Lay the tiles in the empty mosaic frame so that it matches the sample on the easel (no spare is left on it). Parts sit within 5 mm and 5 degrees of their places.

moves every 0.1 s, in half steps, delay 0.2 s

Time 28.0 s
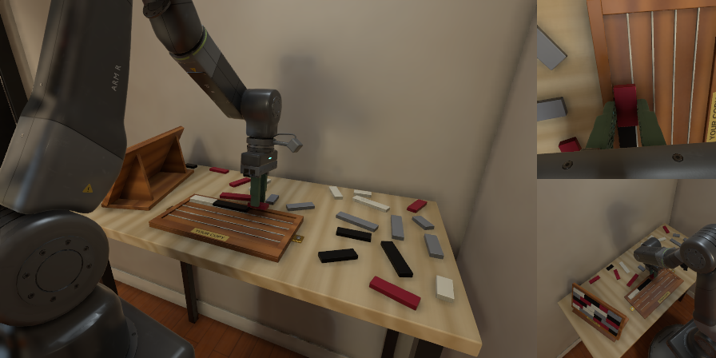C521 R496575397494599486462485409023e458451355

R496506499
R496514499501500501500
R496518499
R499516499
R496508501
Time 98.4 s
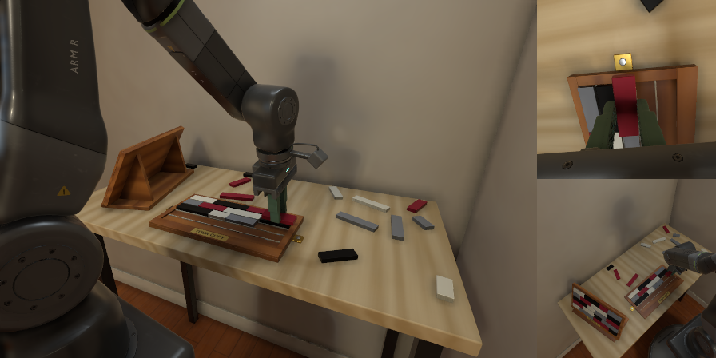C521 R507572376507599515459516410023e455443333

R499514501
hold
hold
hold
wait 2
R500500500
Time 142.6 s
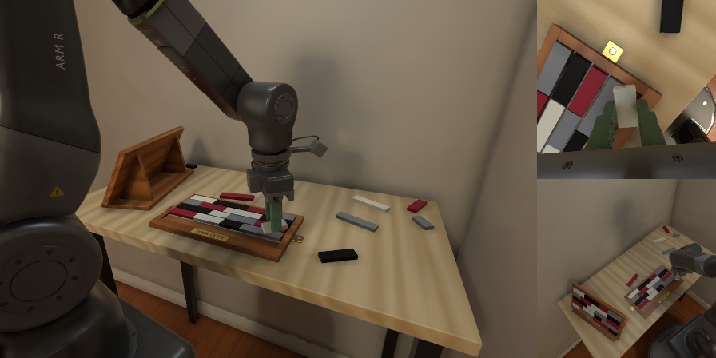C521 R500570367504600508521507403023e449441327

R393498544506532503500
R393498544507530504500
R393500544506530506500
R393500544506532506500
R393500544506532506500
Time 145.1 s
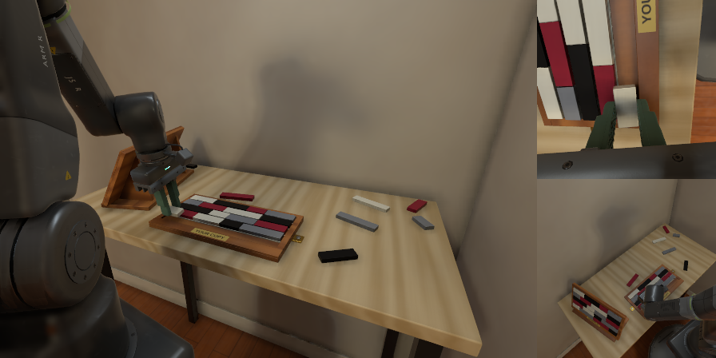C521 R446575389506599515462516409023e433441330

R500516500
R499514499
R496506499
R496500499501502501512
hold
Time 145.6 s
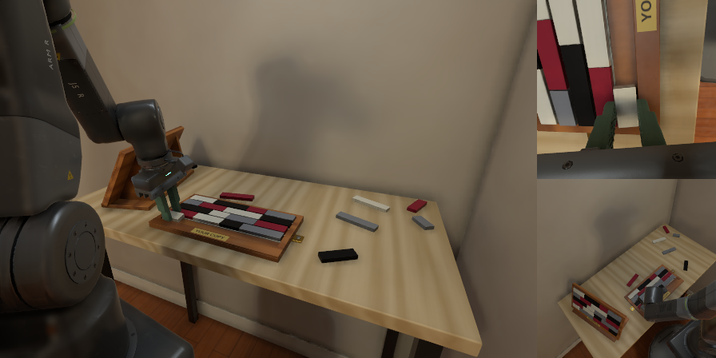C521 R445580389507599515462516409023e432442335

R499500499
hold
hold
hold
hold
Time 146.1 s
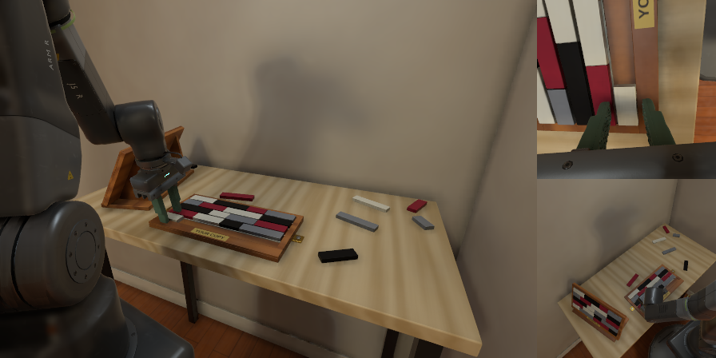C521 R445579389506599515462516409035e432442335

hold
R504482499499500501500
R514464500499502501500
R547458501499504501500
R582464499497508503500
R603478500496510501500
R610490502496510501500
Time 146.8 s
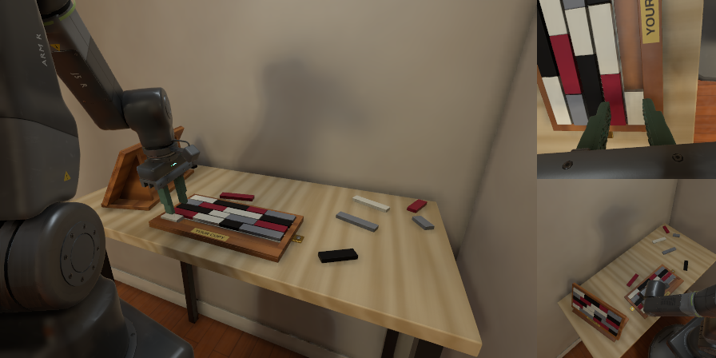C521 R454572389505599513458514410035e436440327

R610498502496508501500
R612500503496508501500
R610502502497508500500
R612502500497510500500
R612500500494510500500
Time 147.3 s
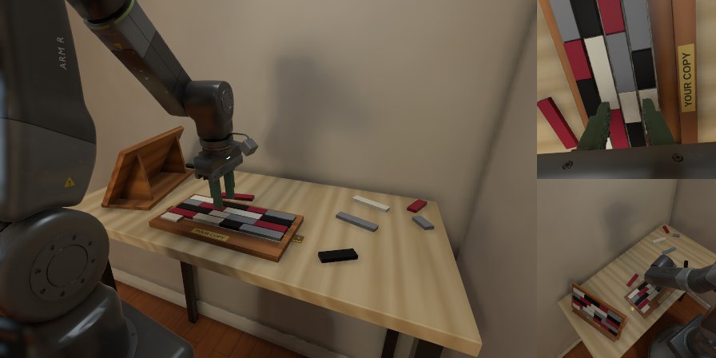C521 R483570390503599510451510413035e445442335

R612500500494510500500
R610500502497508500500
R610500499497508500500
R610500499494510500500
R610500502494510500500
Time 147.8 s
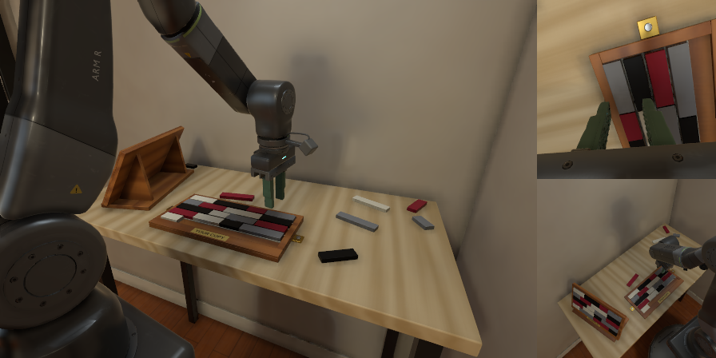C521 R513570390502600506444506418035e460447344

R609500503497510500500
R609500500497508500500
R607502499497508500500
R603506500497508500500
R586512500497508500500
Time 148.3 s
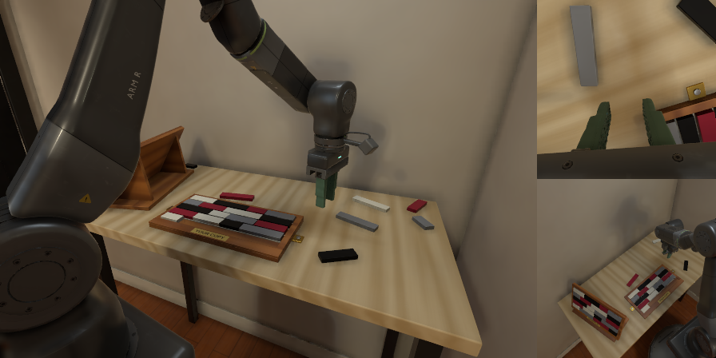C521 R542571390501600503437502422035e478456351

R565520499497506500500
R534522500497504500500
R510520498
R499512499500502497500
hold
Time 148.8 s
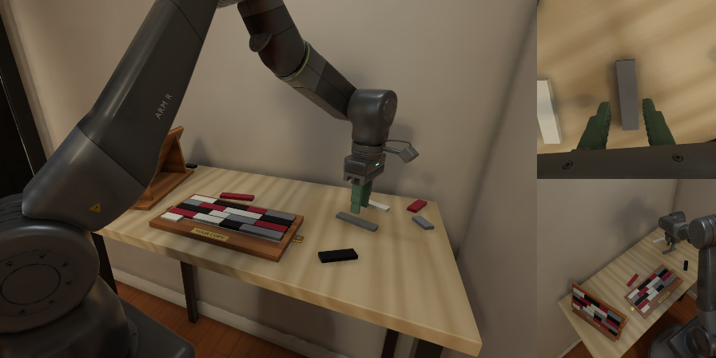C521 R557576390500600500433500426035e489465355

hold
R497498500500500500500
R497500500
R494516500
R492530500
R494528500
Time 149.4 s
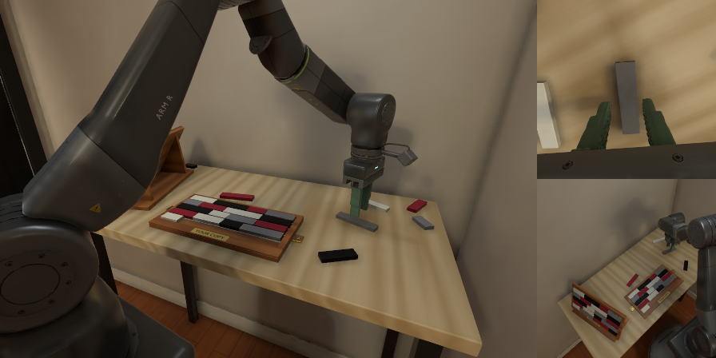C521 R557577390500600500433500426035e489465355

R497516500
hold
hold
R499498499500500500479
hold
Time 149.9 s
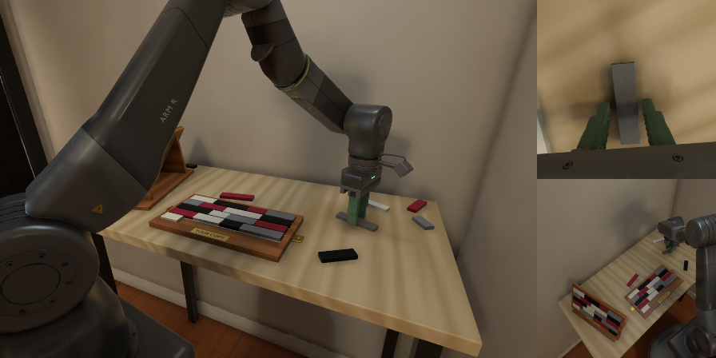C521 R556582390500600500433500426035e491467357

R499500499
hold
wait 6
R494498497
hold
hold
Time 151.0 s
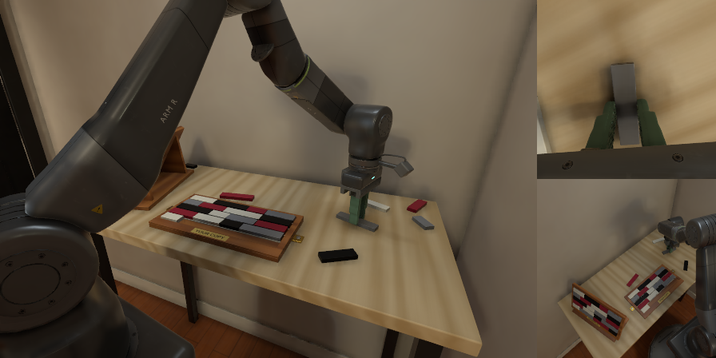C521 R556583390500600500433500426023e491467357

hold
R497478500
R489458500501498499500
R460446498503494500500
R431446494504490499500
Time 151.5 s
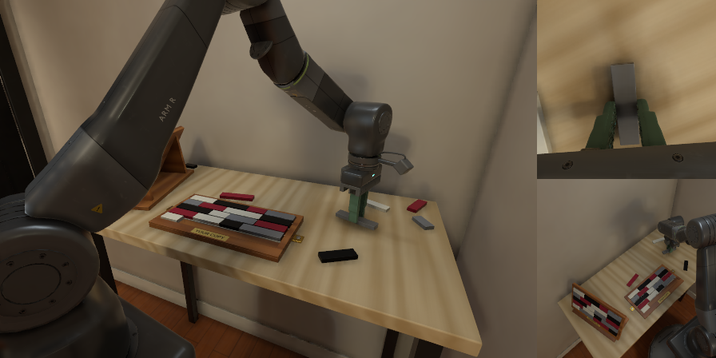C521 R556580390500600500433500426023e490466356

R409460490504490499500
R399480488504490499500
R398494490504490499500
R395498490504490499500
R395498490504490499500
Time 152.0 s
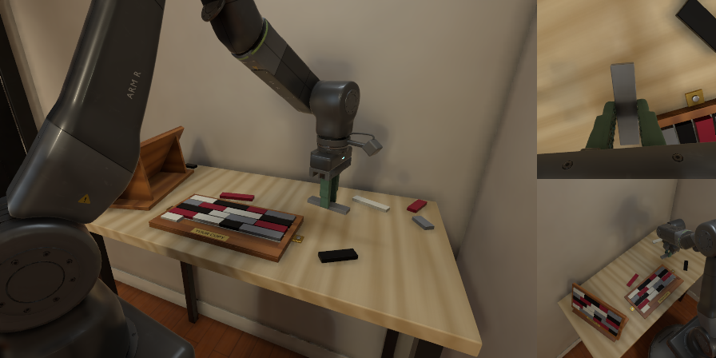C521 R532571388502600504440505420023e471452347

R395498490504490499500
R395498490504490499500
R397498488504490499500
R397498488504490499500
R397498488503490497500
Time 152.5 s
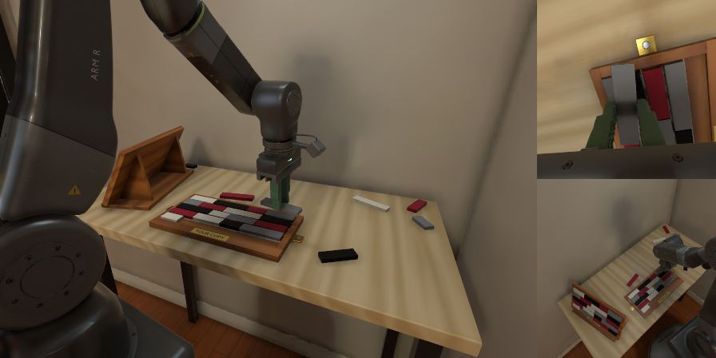C521 R505570386504600508448509415023e455445339

R395500490503490497500
R395500490504490499500
R397500488504490499500
R401502490504490499500
R415510492503492500500
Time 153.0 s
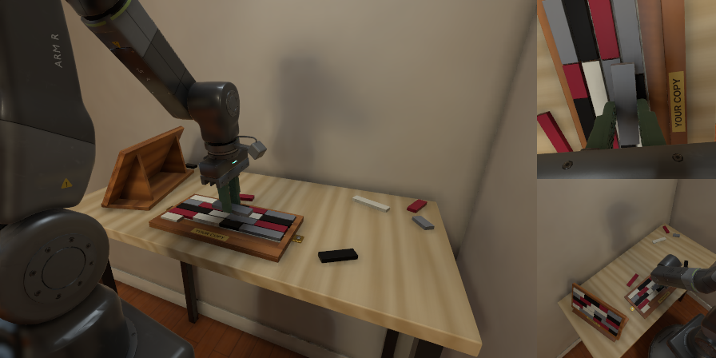C521 R477571383506599512457513411023e441441327

R435516495503494500500
R463520498503494500500
R487518499
R500512500
hold
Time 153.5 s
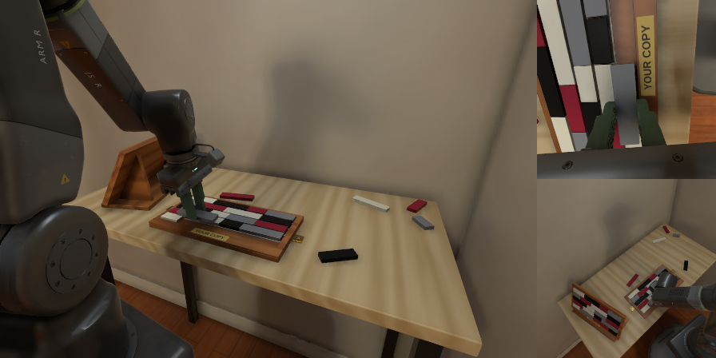C521 R462574381507599514462516409023e437440325

hold
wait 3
R501500501
hold
hold
R501500499
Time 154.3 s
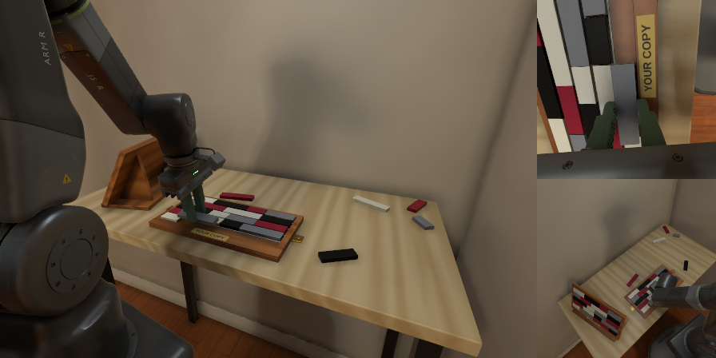C521 R463575382506599515462516409023e438440327

hold
hold
R500508500
R499514501
R499518501
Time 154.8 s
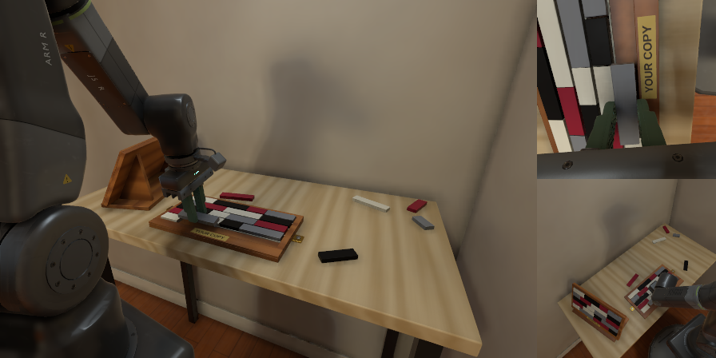C521 R463576382506599515462516409023e438440327

R499516499
R497510497
R494504497500500500512
hold
hold
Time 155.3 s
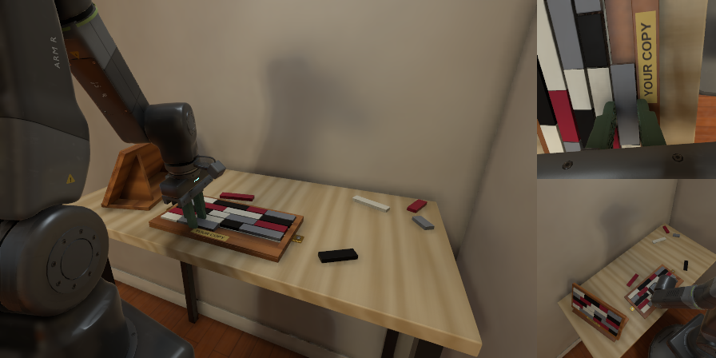C521 R462579382506599515462516409023e438441332

R499498499
hold
hold
hold
R501482501499498501500
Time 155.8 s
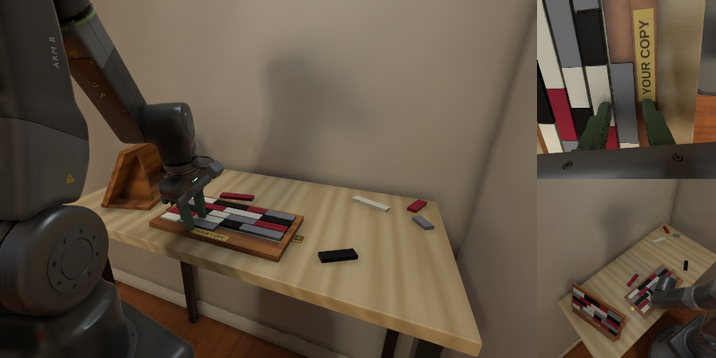C521 R462579382506599514462516409035e438441332

R504466510
R516460535496494501500
R528464563493492501500
R536476583493490501500
R538490587493490501500
R538498587492490503500
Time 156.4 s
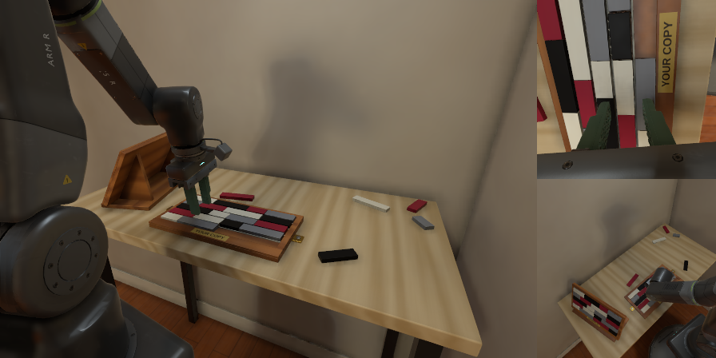C521 R466571391504599511466512407035e439442334

R538500587492492503500
R538502587493490501500
R536506583493490501500
R529514568494492500500
R522522549496494501500
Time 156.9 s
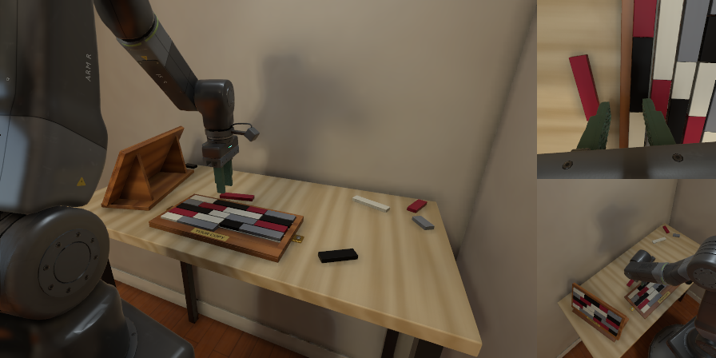C521 R475571413501600504474505404035e445447351

R512524525
R503520508500498500500
R499510499500498500500
hold
hold
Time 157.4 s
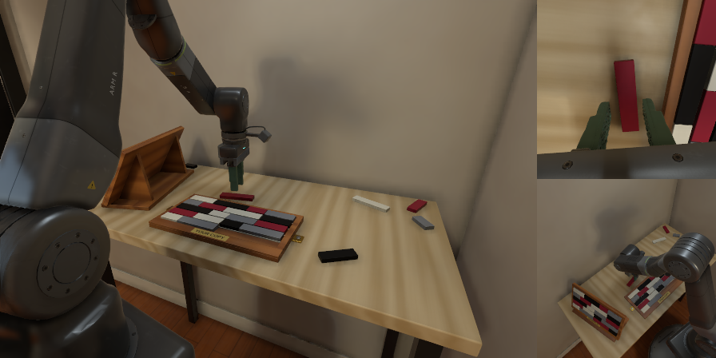C521 R480576424500600500479500402035e449454364

hold
hold
hold
R499498496
hold
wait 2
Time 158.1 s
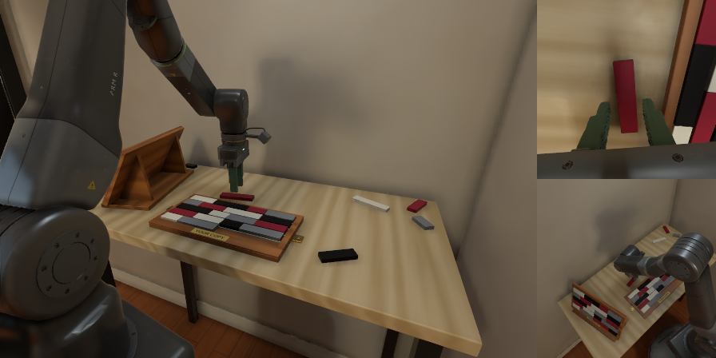C521 R480577424500600500479500402035e449454364

R499516499
R499532499
R499530499
R499516499
hold
R500500497
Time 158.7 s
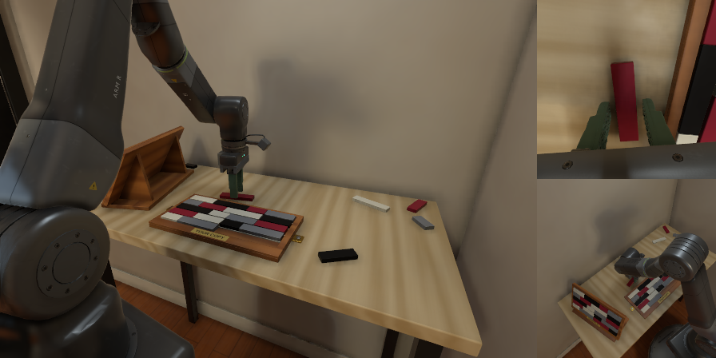C521 R480582424500600500479500402035e449456367

R500500497500500500479
hold
hold
hold
hold
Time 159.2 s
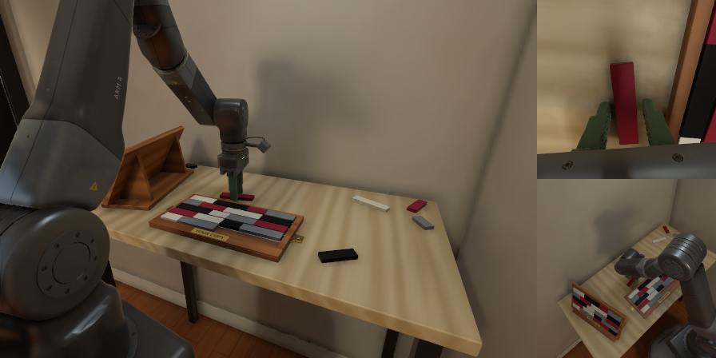C521 R480582424500600500479500402023e449457368

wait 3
R500478497501502499500
R503458489503504500500
R505444458504506499500
R509446425506508497500
R510462404508508497500
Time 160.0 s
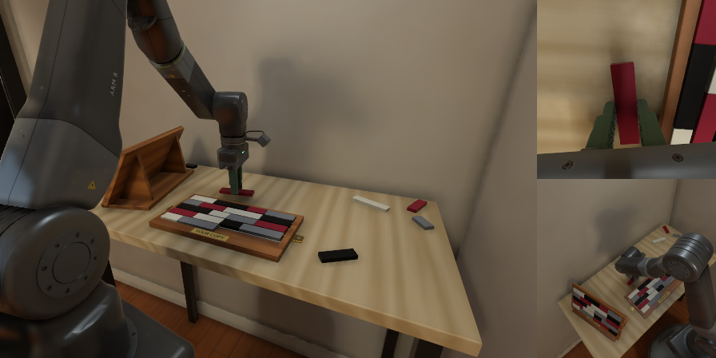C521 R480575420501600502477502403023e448452360

R512484394508510497500
R511496391506510497500
R513498390506510497500
R513500390507510499500
R512502394508508497500
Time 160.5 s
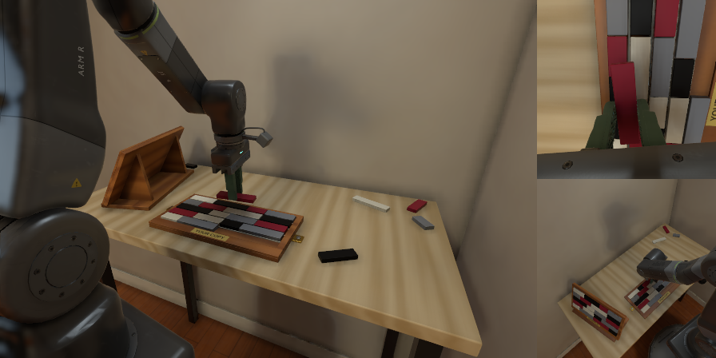C521 R483570396503600508469509405023e446444342

R510508409506508497500
R509514431503506497500
R504520462501504499500
R500520486501502499500
R500514497
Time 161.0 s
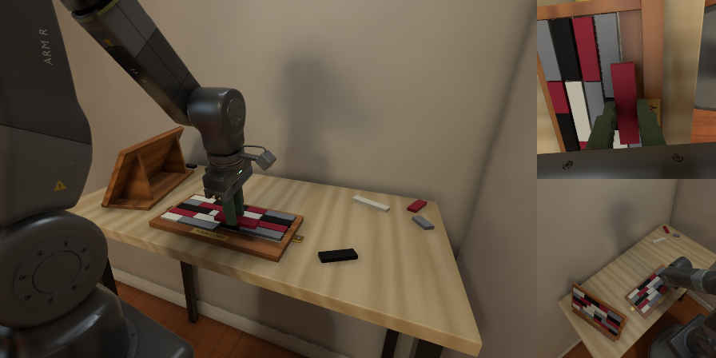C521 R486573372506599514463515408023e444440325

hold
hold
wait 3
R500500503
hold
hold
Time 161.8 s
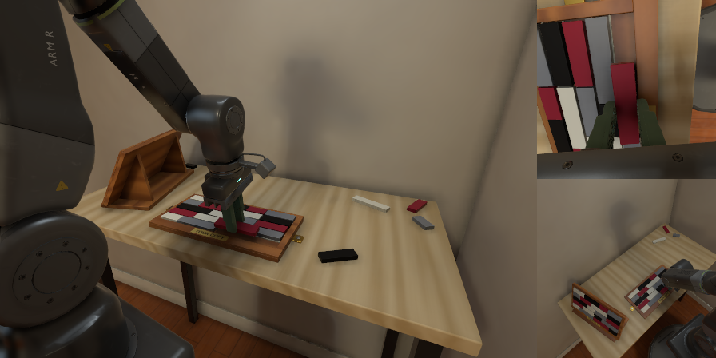C521 R486575372507599514462516409023e445441327

hold
R499508499501502501500
R497516500
R497518500
R497516500
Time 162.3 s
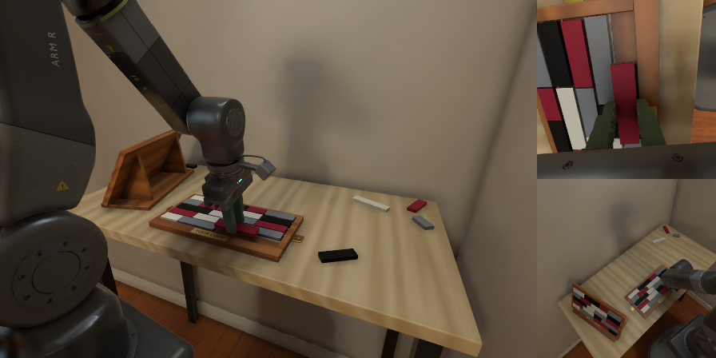C521 R486577372506599515462516409023e445441328

R496510499
R494504497500500500512
hold
hold
R497500497
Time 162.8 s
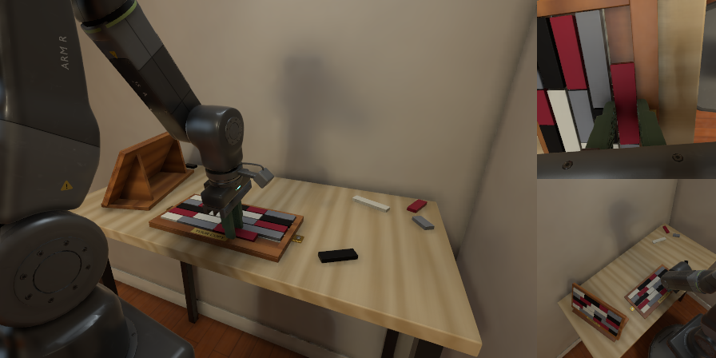C521 R485580372506599515462516409023e447442332

hold
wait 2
R497482503501492501500
R494464509501480501509
R488454530503464503500
R481458554504448504500
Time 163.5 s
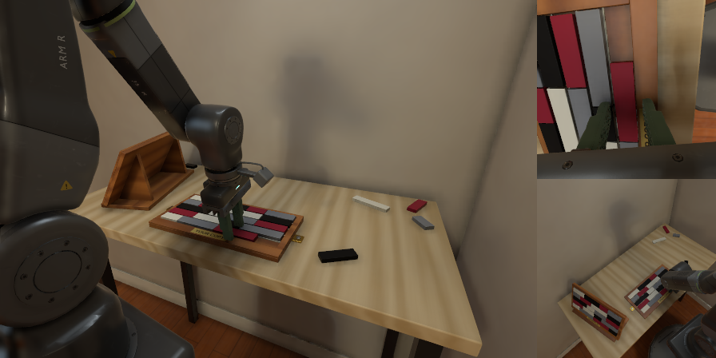C521 R485578372505599515464516408035e446441330

R475470571507440504500
R473484577507440504500
R473494580510440504500
R471498581513440504500
R473498580516440501500
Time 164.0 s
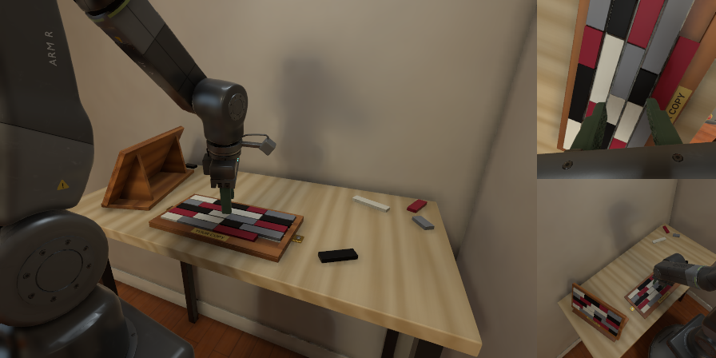C521 R479569386495598520507520402044e444441328

R473498580517440500500
R473498580517442500500
R473498580520442500500
R473498580521442498500
R474498578523444500500
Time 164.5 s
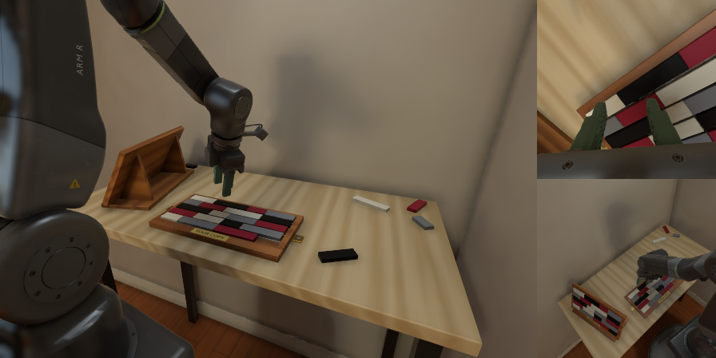C521 R472569408481595526557532424044e447444341

R471498578524444498500
R473496580525444497500
R473496580527446495500
R473496577530446495500
R473496577532446495500
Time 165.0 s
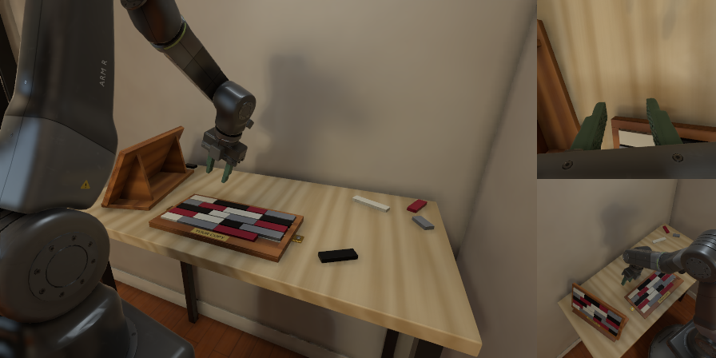C521 R464568430467589531586542471044e450450355

R473496577532448495500
R474498578534450494500
R473498577535450493500
R468498575537452491500
R464502574537452491500
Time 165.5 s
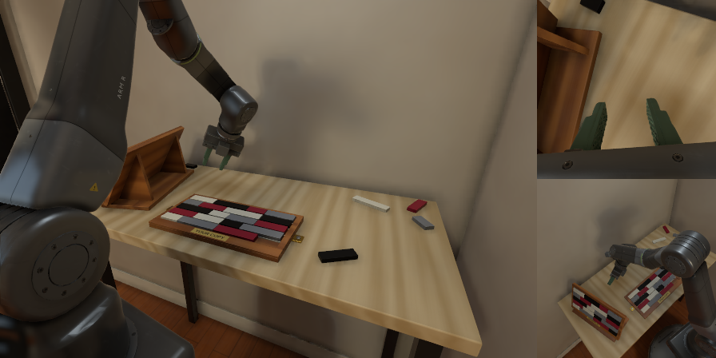C521 R457568452455582536589537527044e453457368

R461506571539454491500
R457510567541454492500
R451514564542456491500
R447518560541460490500
R450520551528474494500
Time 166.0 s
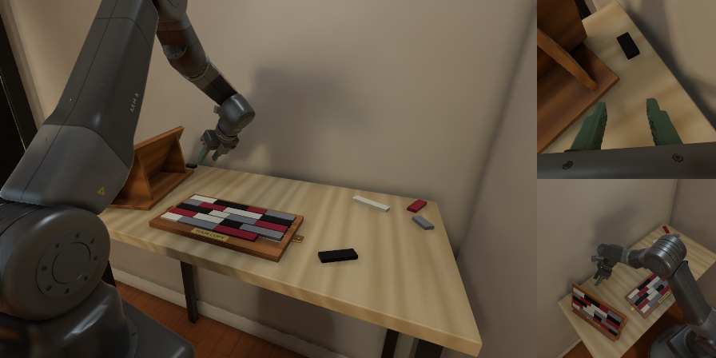C521 R447570472444572540568513572044e453467381

R455520543513488498500
R468516530
R479508516
R492502506
hold
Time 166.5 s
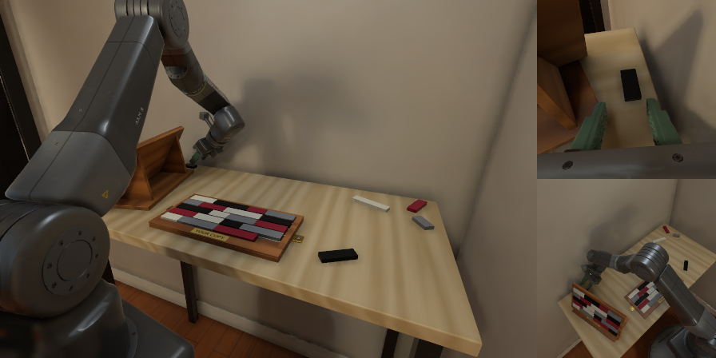C521 R435575485438567542551494586044e450476390

R501498499
hold
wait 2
R501496496
hold
hold
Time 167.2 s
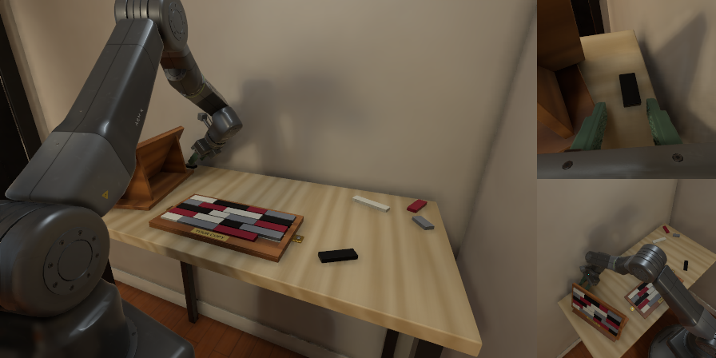C521 R434576486438567542551494585044e449477391

hold
R494508506501500499500
R486516514
R480520514
R479518510
R482514504
